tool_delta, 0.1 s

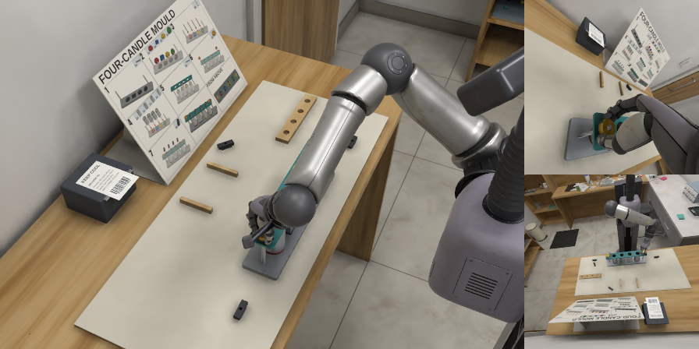R 0 943 746, 0 100 0, -42 0 91, 24, tips 9 21 104, 20 55 105, 7 59 106, -8 36 47. Base. Camera 1063, 0 72 69, 100 0 0

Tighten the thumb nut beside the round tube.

R497500500500500499504t500498500i500503500m500504500r500499500 B500500500
